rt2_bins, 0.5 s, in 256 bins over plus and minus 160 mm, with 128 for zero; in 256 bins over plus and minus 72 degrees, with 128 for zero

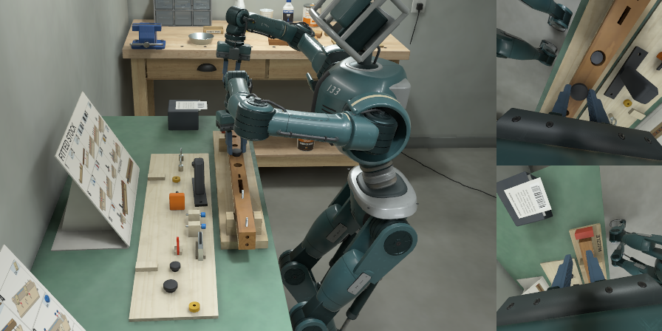R 373 -370 1082, 11 7 -99, -99 0 -11, 26. L 371 -36 981, -2 1 -100, 97 26 -2, 31. Base. Camera 489 1491 1733, -9 -88 -47, -100 8 3

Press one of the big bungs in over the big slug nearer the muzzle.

0 128 128 128 128 128 128 194 128 128 123 128 128 128 255 128 128 128
